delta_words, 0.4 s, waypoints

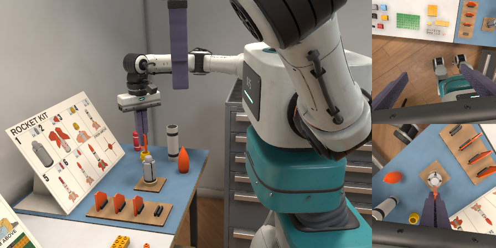R -157 438 1005, 1 100 -1, -87 0 -49, 2. L -13 118 568, 0 100 0, -1 0 100, 128. Base. Camera 590, -1 35 93, 100 3 0

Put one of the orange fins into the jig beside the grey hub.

R left 1 down 6 away 5 ccw 2 close 2 L right 0 B500500500
